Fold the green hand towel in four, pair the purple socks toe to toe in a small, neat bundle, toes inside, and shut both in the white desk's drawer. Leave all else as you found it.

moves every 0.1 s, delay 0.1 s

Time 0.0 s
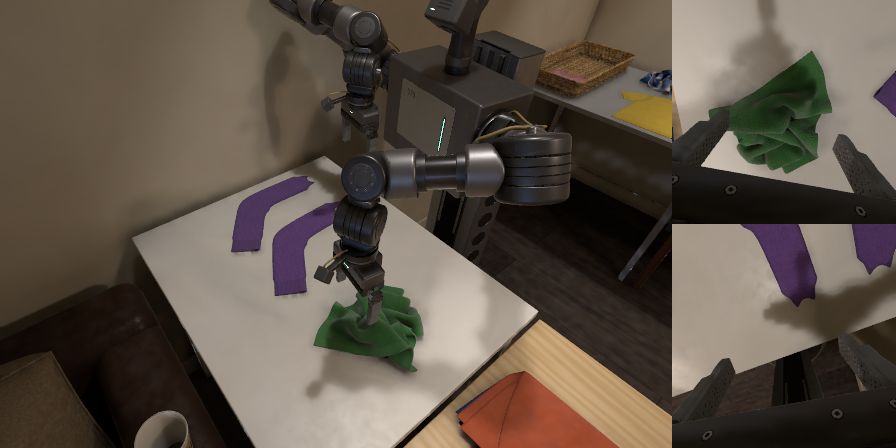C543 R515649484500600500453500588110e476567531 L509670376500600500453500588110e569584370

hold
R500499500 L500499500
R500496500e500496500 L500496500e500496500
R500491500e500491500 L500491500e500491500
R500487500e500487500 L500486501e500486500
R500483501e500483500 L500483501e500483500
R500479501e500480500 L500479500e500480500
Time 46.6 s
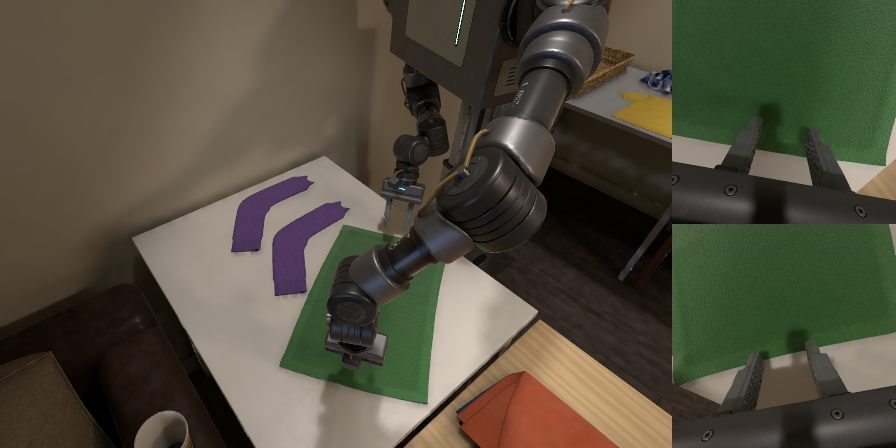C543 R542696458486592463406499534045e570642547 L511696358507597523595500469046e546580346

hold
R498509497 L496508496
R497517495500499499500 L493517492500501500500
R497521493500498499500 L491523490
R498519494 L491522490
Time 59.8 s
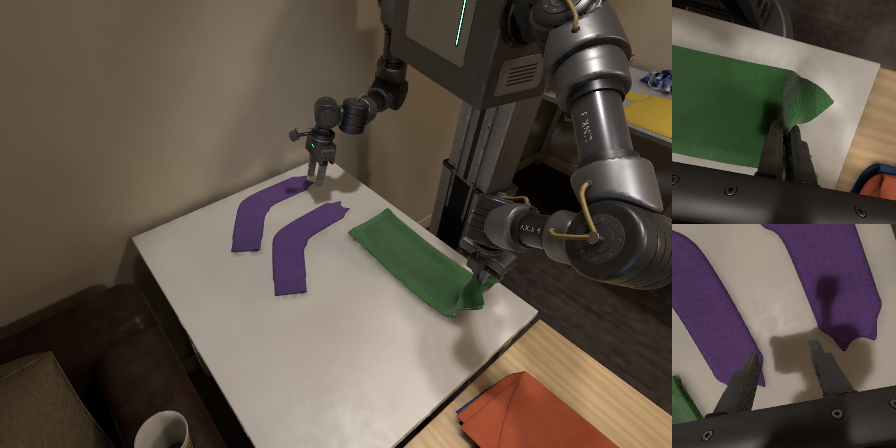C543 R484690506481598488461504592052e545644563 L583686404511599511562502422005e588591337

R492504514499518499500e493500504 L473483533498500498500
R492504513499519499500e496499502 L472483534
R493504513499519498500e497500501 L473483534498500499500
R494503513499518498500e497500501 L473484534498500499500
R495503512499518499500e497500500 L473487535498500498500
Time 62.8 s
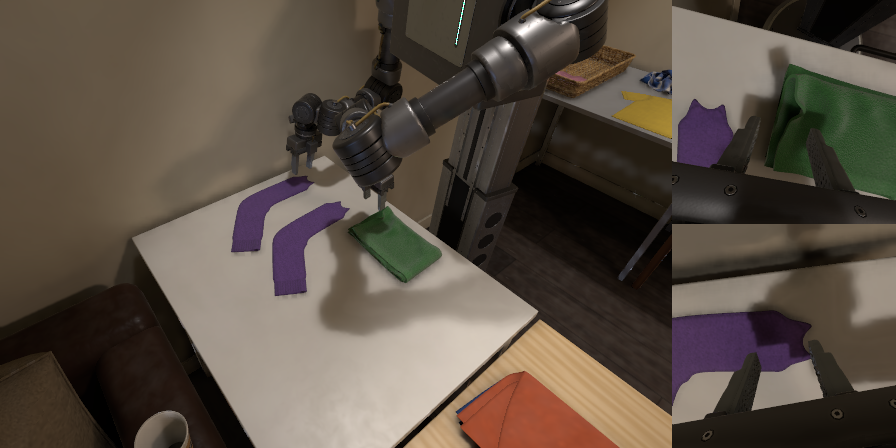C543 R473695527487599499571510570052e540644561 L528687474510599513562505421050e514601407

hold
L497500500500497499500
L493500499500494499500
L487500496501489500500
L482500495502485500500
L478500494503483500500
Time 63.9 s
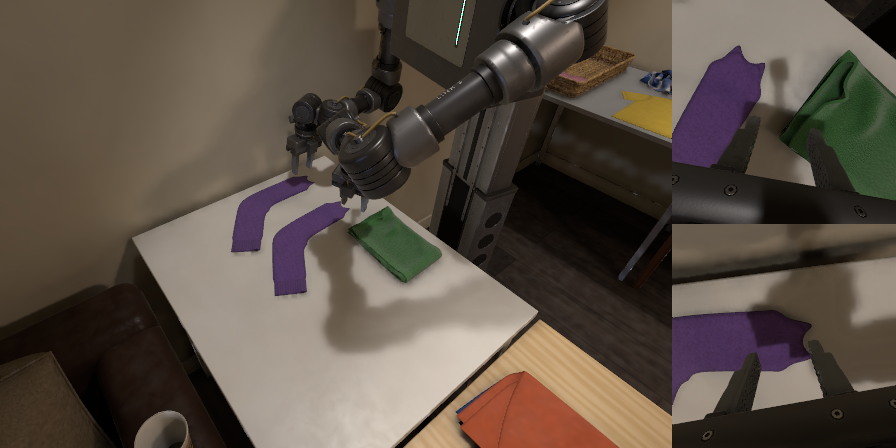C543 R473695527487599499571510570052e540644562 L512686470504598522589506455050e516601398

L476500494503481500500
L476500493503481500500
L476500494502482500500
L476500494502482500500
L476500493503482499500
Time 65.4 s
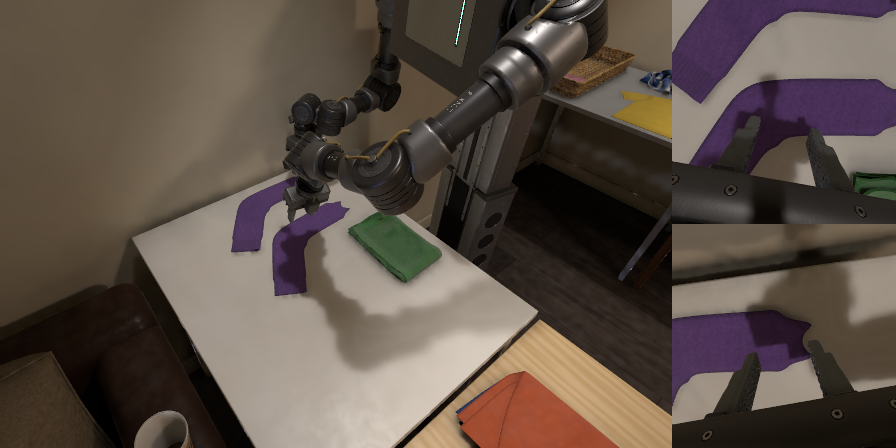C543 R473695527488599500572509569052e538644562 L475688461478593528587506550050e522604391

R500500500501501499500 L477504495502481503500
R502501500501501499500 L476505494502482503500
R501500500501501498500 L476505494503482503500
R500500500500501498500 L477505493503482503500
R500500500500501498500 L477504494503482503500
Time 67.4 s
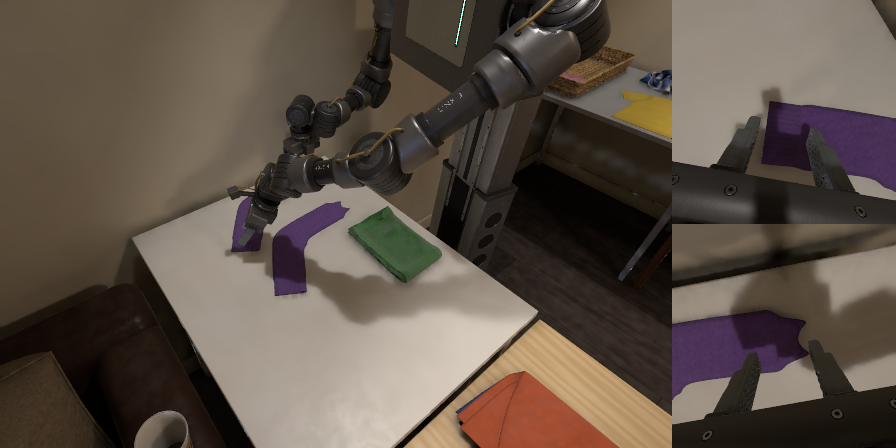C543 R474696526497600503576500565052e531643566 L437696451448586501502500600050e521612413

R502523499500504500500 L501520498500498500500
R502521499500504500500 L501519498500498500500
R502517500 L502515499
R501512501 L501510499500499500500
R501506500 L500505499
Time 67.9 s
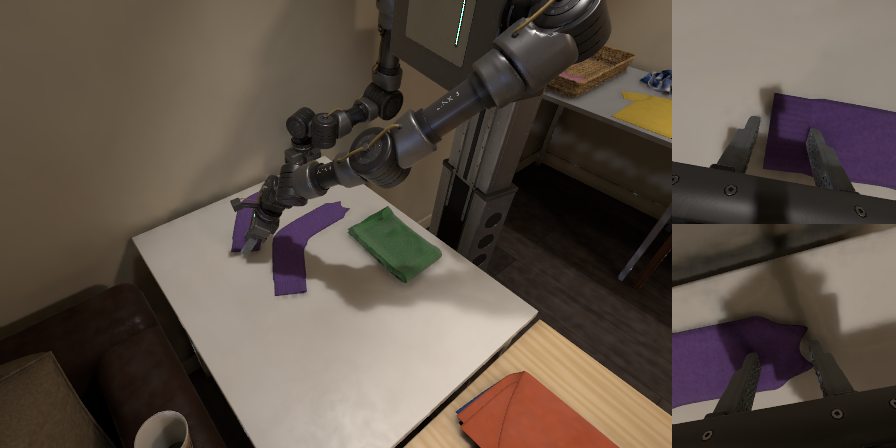C543 R474707526497600503580500560052e540646549 L437706450449586500499499600050e522614422

L500502500
R500502501501500500500
hold
hold
R500502500500500499488 L500502500500500500490
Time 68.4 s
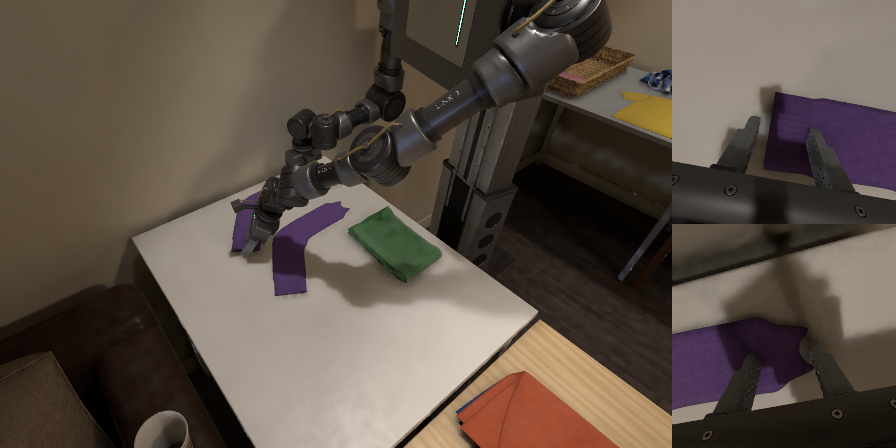C543 R474707526496600503580501560052e540646549 L437706450448586500499499600050e522614422

R499502500 L500502501
R498502499501500499479 L500502503500499500480
R497502498 L500502504499500500500
R497502498501500500490 L500502504499500499490
R496502497 L500502505
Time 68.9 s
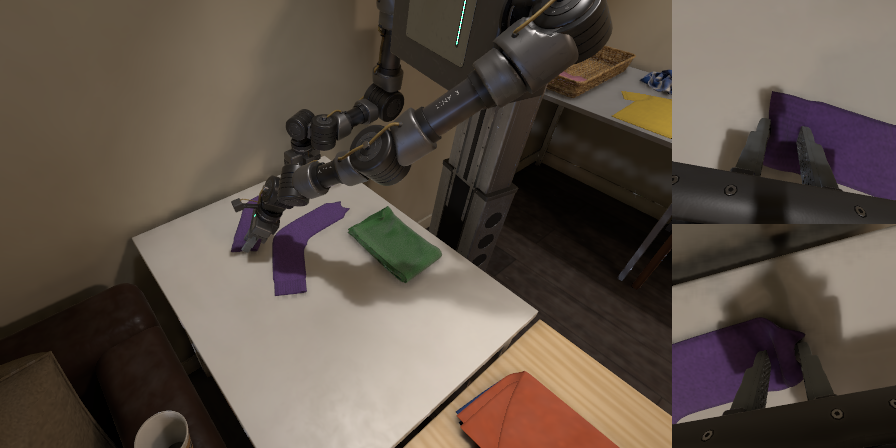C543 R474707526497600504580500560024e539646549 L437706451448585500499499600023e522614423

R496502497500500499490 L500503504500500499490
R495502496 L501503506
R495502496500500499494 L501503506499500500495
R493502495501500500494 L501503508499500500495
R494502497501499500500 L501503506
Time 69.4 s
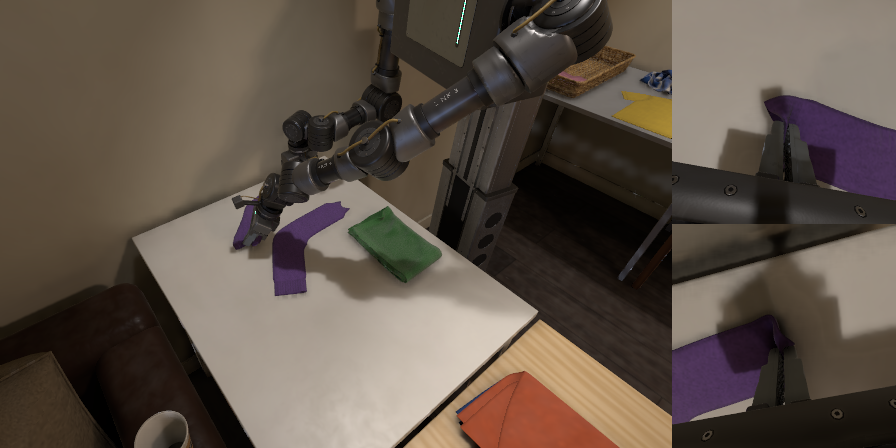C543 R471707524497600503580500560004e537646547 L437706454448585500499499600004e522614427

R496502498
L500503502
hold
hold
hold
R501495499498500501500 L503496499501500499500
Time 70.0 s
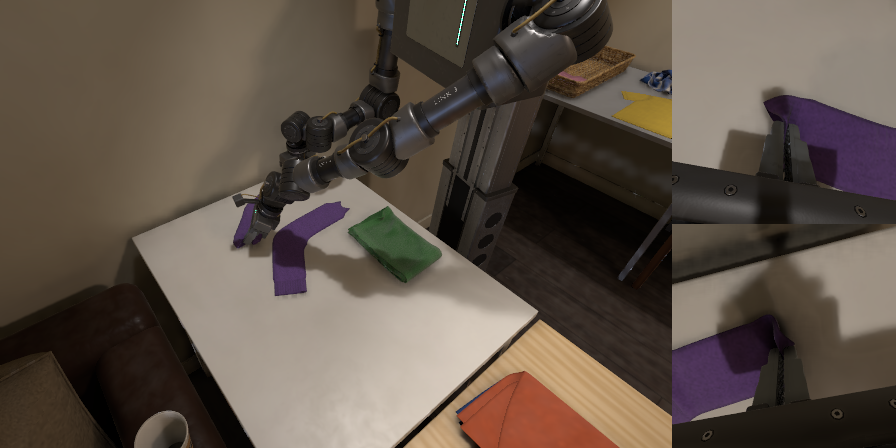C543 R470707523497600504579500561004e535646547 L437706455448585499498500600004e522614429

R504486497497499503500 L507488498501499498500
R509474491495498505500 L512477492502499498500
R515467485494497506500 L518469486502499497500
R519471477495498505500e502495530 L523472474501499497500
R521480468496498503500e495496521 L525480465501498496500
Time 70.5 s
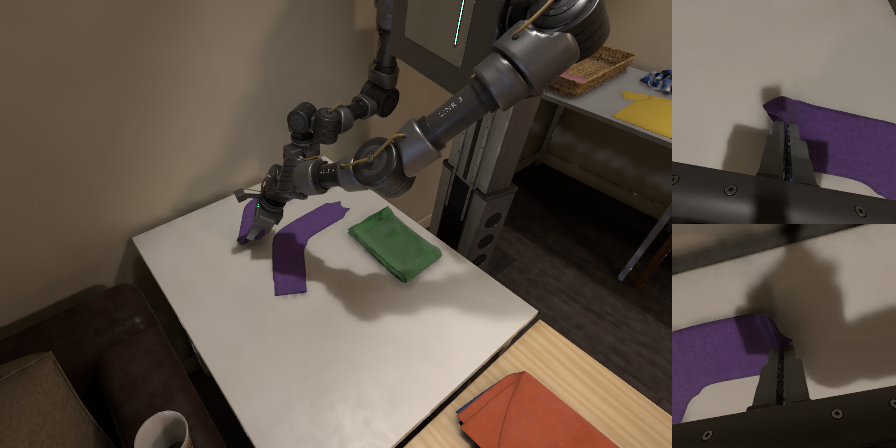C543 R474696519490599497577510563004e537644560 L443696451451587501497497600004e526616407

R520489461498498501500 L527491456500498495500e519504455
R519495457499498500500 L527497451500497495500e521503457
R520499457500498499500 L527500451500497496500e523502460
R521502460500498498500 L527502456500498497500e524502465
R523506468502499498500 L528507465e524503471
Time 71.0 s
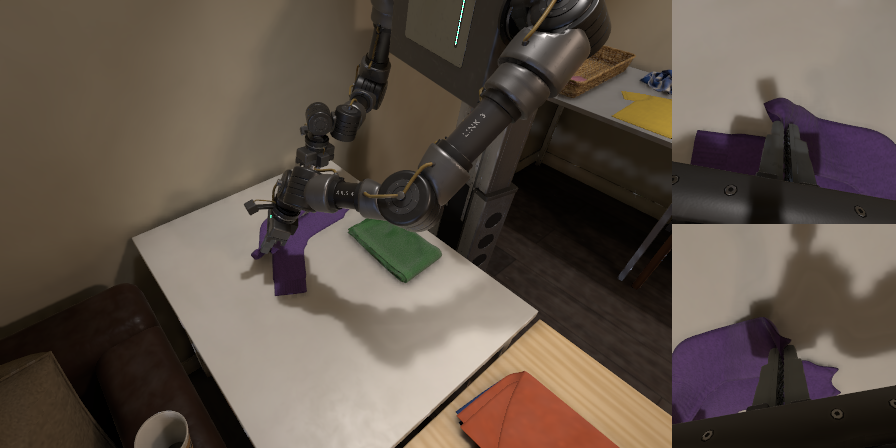C543 R484692501488599494575513565004e528643562 L455692431457590499493497600004e535618389

R524511477504500498500 L527512475499499500500
R522514486505500498500 L524516484499499502500
R520516490505500498500 L521517490499500503500
R516513494504500498500 L516514493
R511508496 L510509496499500502500
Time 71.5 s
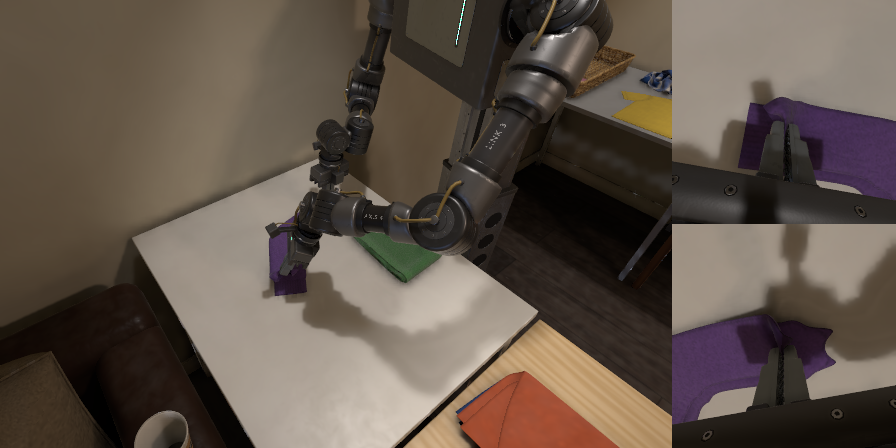C543 R495698489492600501575506566004e523644555 L468698419456590497491499600004e547620378

R506504498501500499500 L505504498
L502501500
hold
hold
hold
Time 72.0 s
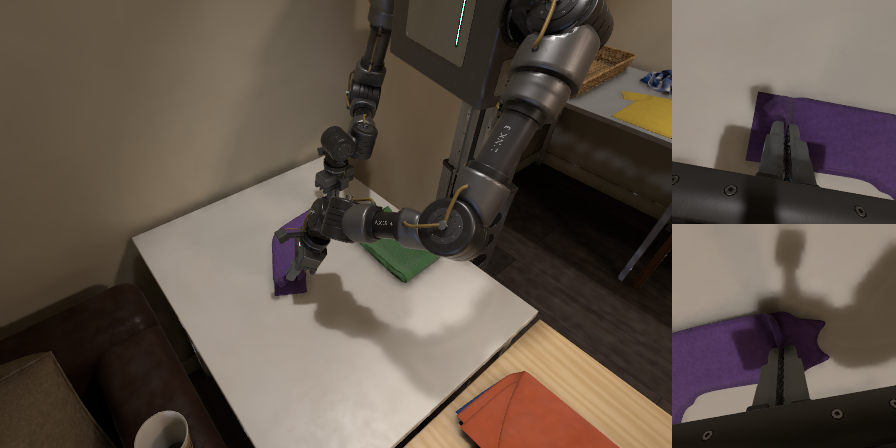C543 R498700488493600504575503566004e524644553 L470700417454589496491499600004e550621376

hold
R501500501500499500505 L500500499500500500504
R502500502500499500528 L500500498500500500525
R503500503500500500500 L500500496
R504500503500500500540 L500500494500500500537
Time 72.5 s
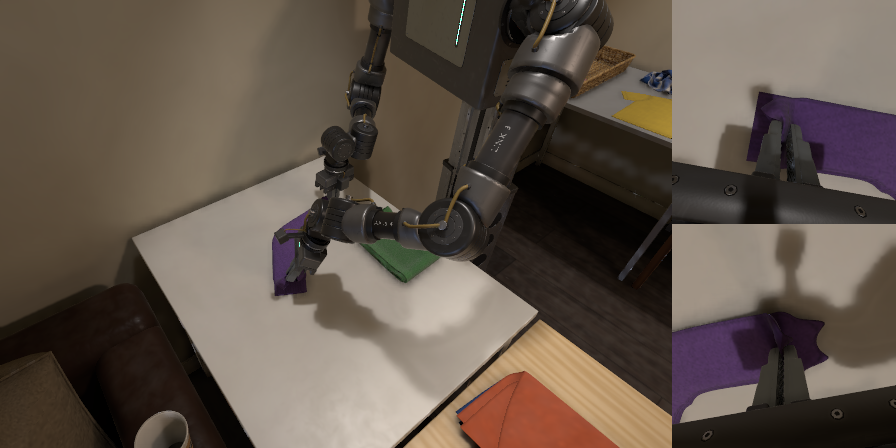C543 R498700489493600503575503566013e524644554 L470700417454589497491499600022e550621376

R504500504500500500536 L501499492
R504500504500500500530 L501497489500500500517
R504499503500500501500 L502492481500501500500
R503498502499500501500 L503487473500503499500e506487479
R501496500499500502500 L505481464500504499500e508482472
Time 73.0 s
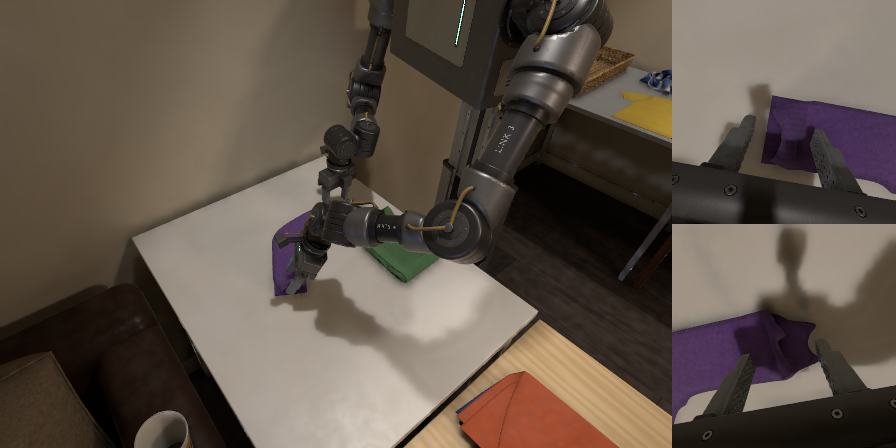C543 R500700490493600503575503566065e523644556 L471699412454589497492499600060e552620372

R500496499499500502500 L509477461500505499497e513480469
R499497499499500502500 L520478468500506499500e521482469
L531480478500506499495e528485470
R501499500 L543483491500507500500e535488472
L551484498500507501494e541489474
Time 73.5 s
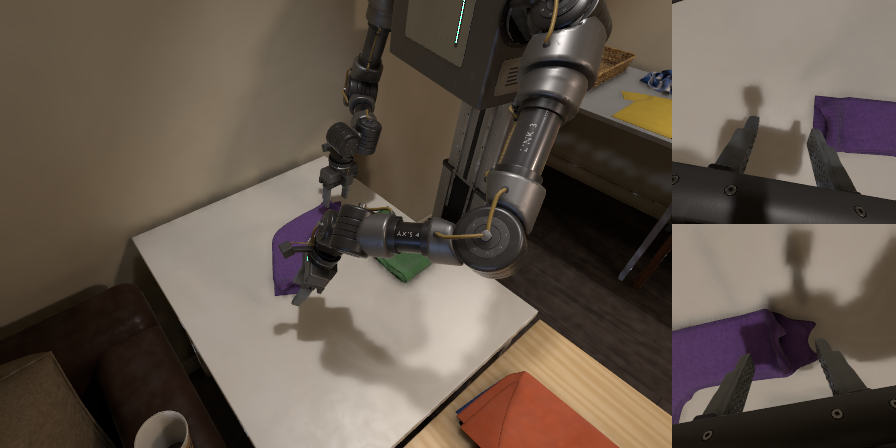C543 R500699490490599502575507566065e521643558 L479689395455589501501500600052e560611357

L555486502500508501500e543488477
L554486502501508500496
L555486502501508500500
L553486502500507501494
L552487502500507501500
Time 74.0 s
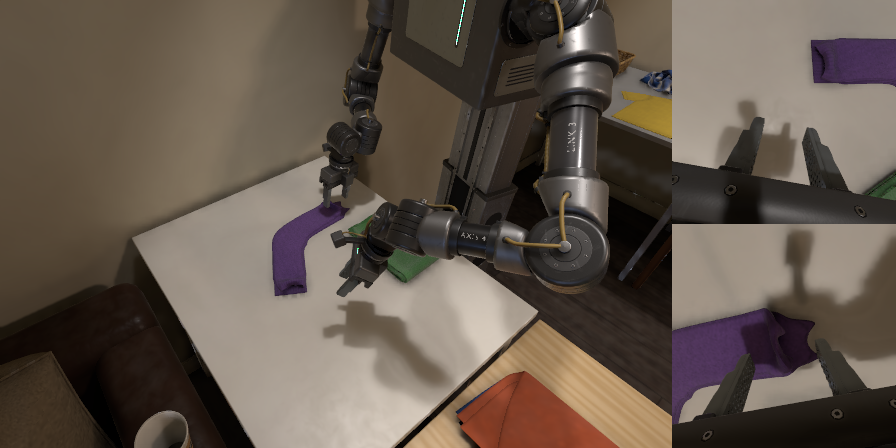C543 R500699490490599502575507566065e521643558 L508680395455589508515499599036e587602344

L548488502500507500500
L537490502500506500500
L524493501
L511497501500502500500
hold
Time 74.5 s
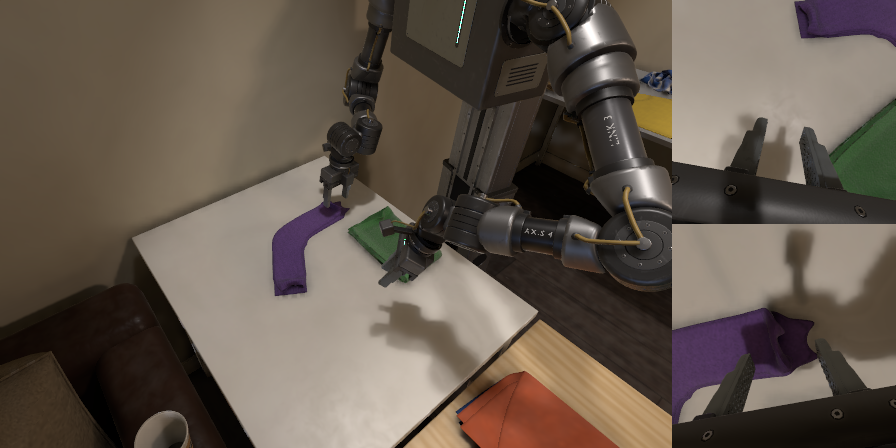C543 R501698490490599502575507566065e521643558 L527675396455589511524500597036e600596340

hold
L500500500
hold
R500503500
R500509500
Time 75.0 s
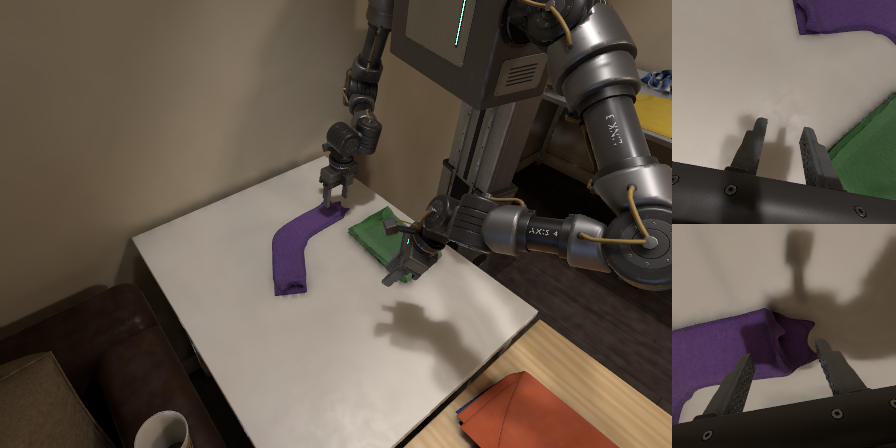C543 R500699490490599502575507566065e522643558 L528675396455589512525500597036e601596340

R501515500
R501516500
R501515500
R500512500
R500508501
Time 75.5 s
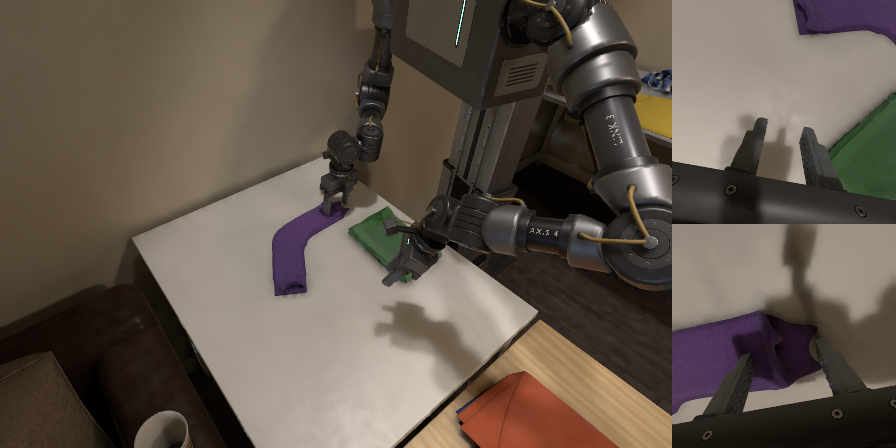C543 R501706490490599502575506566065e533645554 L528675396455589512525500597036e601596340

R500504500
hold
hold
R500503500500500501487
R499502500
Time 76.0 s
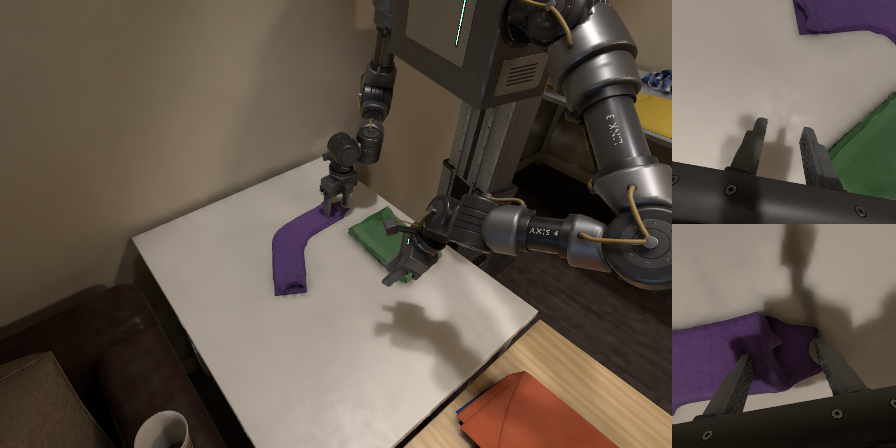C543 R501706490490600502575506566065e534645554 L528675396455589512525500597036e601596340

R497502498499500501474
R493502495
R495501495500500501481
R495501495
R494502495500500500486
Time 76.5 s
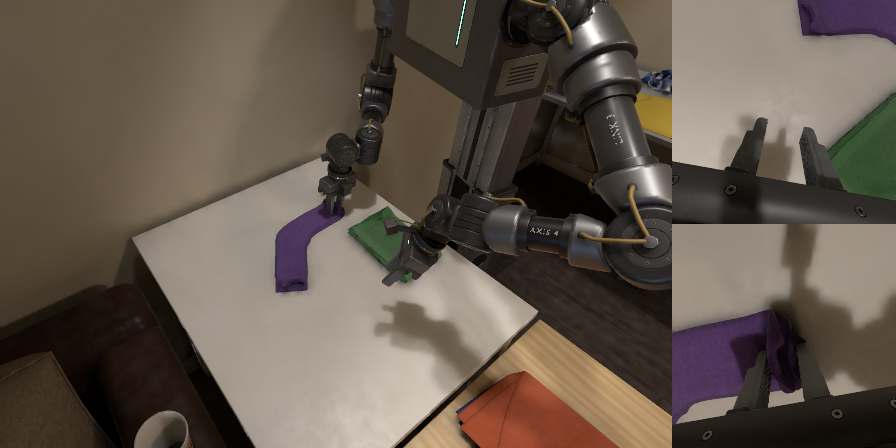C543 R499706489489599502574507566026e534645552 L528675396455589512525500597036e601596340

R494502495
R495502496500500500487 L500500500
R493502494
R493502495
hold
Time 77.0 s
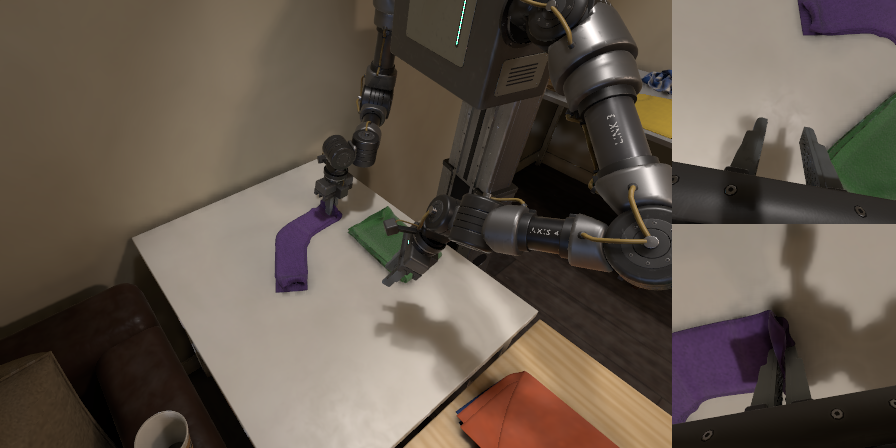C543 R496706486489599501574507566005e533646549 L528675396455589512525500597036e601596340

hold
hold
hold
hold
hold
R498494497499498500500
